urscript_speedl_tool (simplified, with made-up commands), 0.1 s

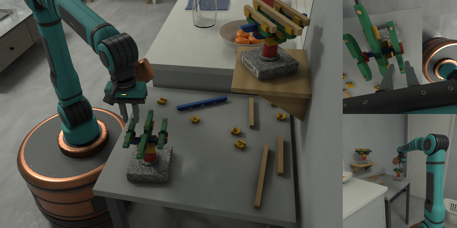R -163 626 747, 0 100 0, -99 0 13, 23. Base. Camera 805, -4 64 77, 100 7 0

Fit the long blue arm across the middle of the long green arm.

speedl(in_tool([-0.145, -0.083, -0.009, 0.00, 0.00, 0.56]), a=5)
rq_move(201)
set_base([0.000, 0.000, 0.00])
